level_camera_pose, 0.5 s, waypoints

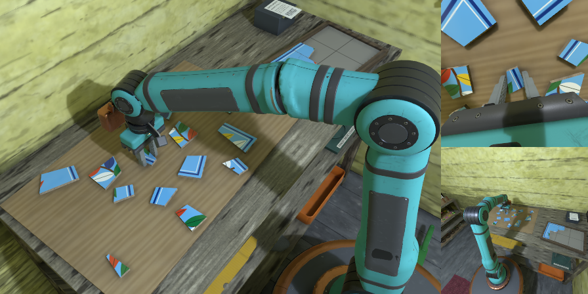R -190 831 679, 0 100 0, -59 0 -81, 33. Camera 856, 0 76 65, 100 0 0
R453708420500600500441500419033

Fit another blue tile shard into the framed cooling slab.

R452704420500600500441500419028
